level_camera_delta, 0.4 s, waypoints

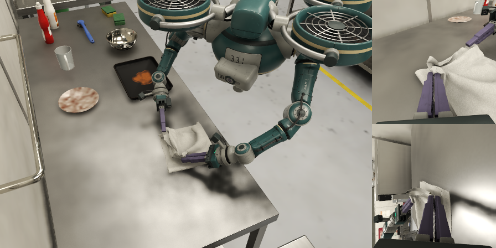R -79 943 927, 11 42 -90, -7 91 41, 2. L 9 937 771, -87 43 24, 27 1 96, 2. Camera 977, 1 70 71, 100 -1 0

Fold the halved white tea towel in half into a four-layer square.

R490506498502505499498 L491511496500497498498
